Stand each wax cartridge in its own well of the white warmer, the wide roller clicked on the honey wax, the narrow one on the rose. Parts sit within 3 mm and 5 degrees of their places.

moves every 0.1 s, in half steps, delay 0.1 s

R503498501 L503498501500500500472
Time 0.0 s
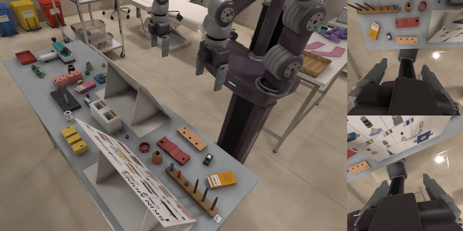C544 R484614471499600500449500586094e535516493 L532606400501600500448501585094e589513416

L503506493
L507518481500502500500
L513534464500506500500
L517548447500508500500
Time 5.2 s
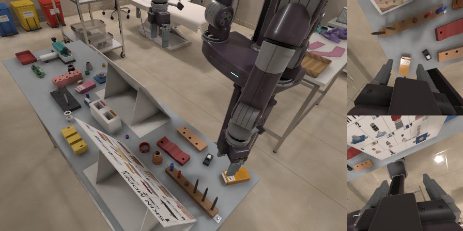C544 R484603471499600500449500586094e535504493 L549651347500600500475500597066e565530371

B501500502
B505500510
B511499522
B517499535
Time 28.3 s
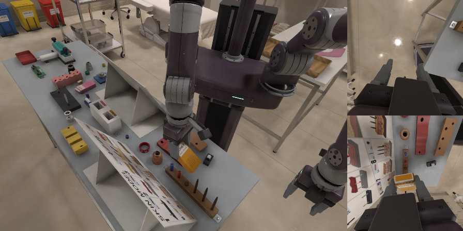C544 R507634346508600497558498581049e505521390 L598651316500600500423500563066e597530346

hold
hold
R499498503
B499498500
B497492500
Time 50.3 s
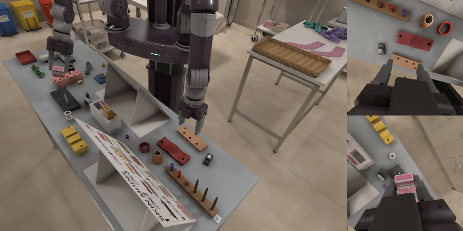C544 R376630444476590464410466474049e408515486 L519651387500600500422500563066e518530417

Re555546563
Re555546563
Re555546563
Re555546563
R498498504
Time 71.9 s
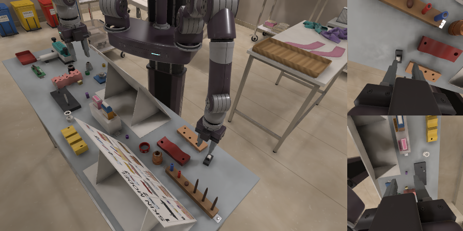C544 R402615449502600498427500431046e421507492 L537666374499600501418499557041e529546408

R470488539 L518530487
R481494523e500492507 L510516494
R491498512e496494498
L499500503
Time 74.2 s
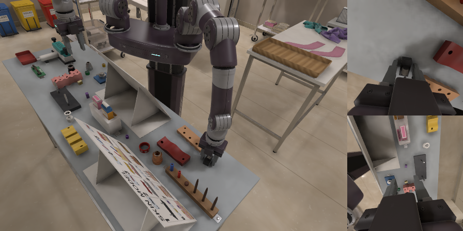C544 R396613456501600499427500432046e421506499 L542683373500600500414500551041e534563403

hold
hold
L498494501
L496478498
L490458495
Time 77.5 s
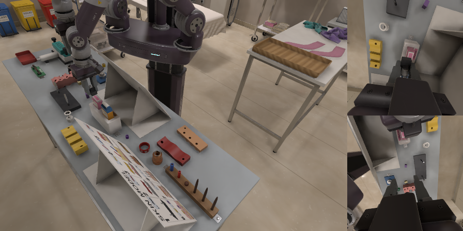C544 R395613456501600499427500431046e421506498 L416644425501600499571500570025e459536447

L505514509
L504504502500500500500
hold
hold
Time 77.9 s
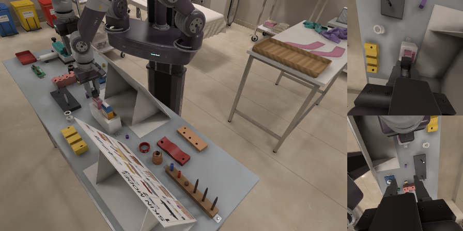C544 R395613456501600499427500432046e421506498 L417648427500600500573500569025e458538448

hold
hold
L504498502
L505498501
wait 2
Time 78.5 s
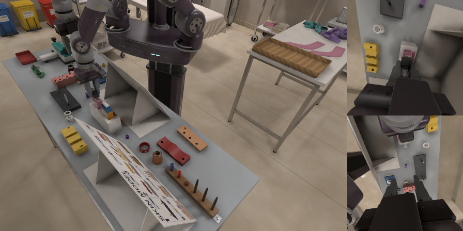C544 R395613456501600499427500432046e421506498 L417648427500600500573500569025e458538448

hold
L507502503
L509508504
L509508504
L508508502
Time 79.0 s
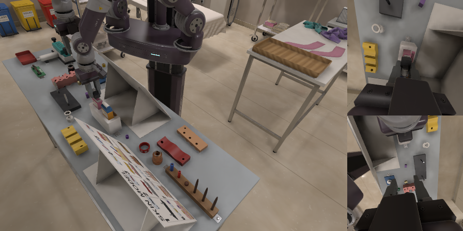C544 R395613456501600499427500432046e421506498 L418649427500600500573500569025e458538448

L505506501
L504506502
L504510502
L503512501
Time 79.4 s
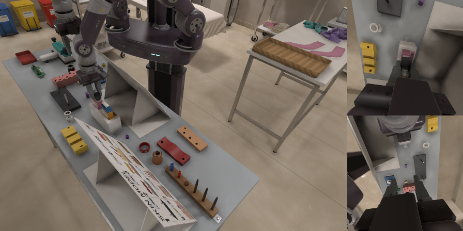C544 R395613456501600499427500432046e421506498 L419651428500600500573500569025e458539447

L503514501
L503514501
L503516501
L504520502
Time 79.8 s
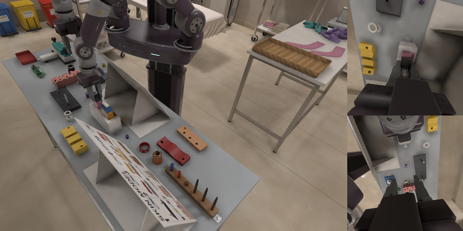C544 R396613456501600499427500432046e421506498 L418653428500600499573500569025e457541447

L504520502
L503520501
hold
L504512502501500502500
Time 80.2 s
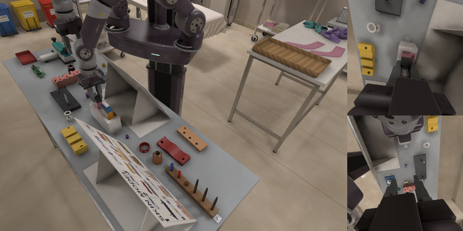C544 R396613457501600499427500432046e421506498 L418655428501600499572500569025e456542447

L503506501
L503502501
L503500501
hold
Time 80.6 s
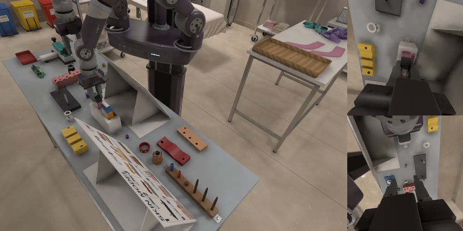C544 R395613456501600499427500432046e421506498 L419655428500600499572500569025e456542447

hold
L503500501500500500521
hold
hold
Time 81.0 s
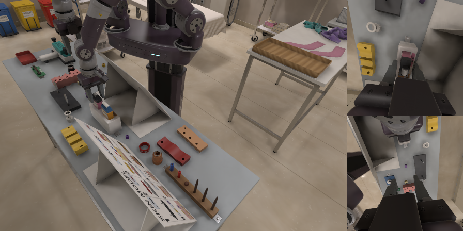C544 R396613456501600499427500432046e421506498 L419655428501600499572500569046e456542447

hold
L504496502
L504484502
L504468502
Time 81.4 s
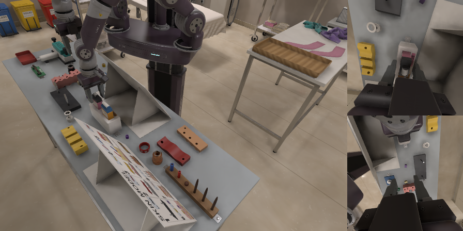C544 R395613456501600499427500432046e421506498 L419654428500600500572500569046e456542447

L503446501
L503432501
L504430502
L504438502
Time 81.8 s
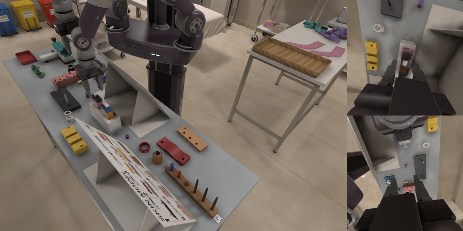C544 R395613456501600499427500432046e421506498 L419643428500600499572501569046e460535449

L501452502
L501468502
L504484502
L503492501
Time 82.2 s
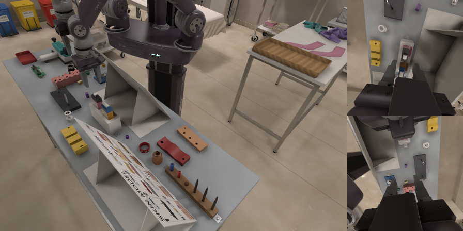C544 R396613456501600499427500432046e421506498 L419634428500600499572500569046e464529451

hold
hold
hold
hold
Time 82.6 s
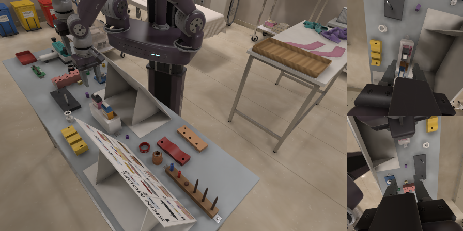C544 R396613456501600499427500432046e421506498 L419633428500600499572500569046e464528451

hold
hold
hold
hold
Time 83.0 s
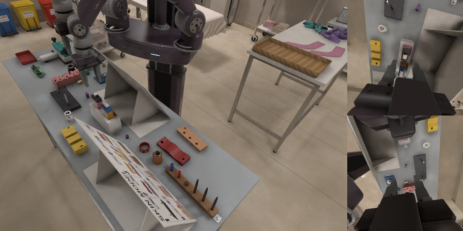C544 R396613456501600499427500432046e421506498 L419633428500600499572500569046e464528451

hold
hold
hold
hold
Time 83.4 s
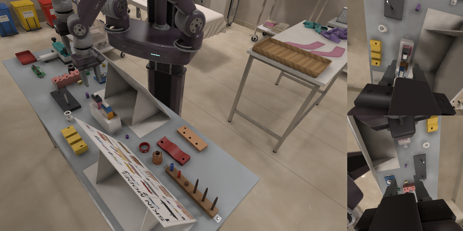C544 R396613456501600499427500432046e421506498 L419633428500600499572500569046e464528451

done
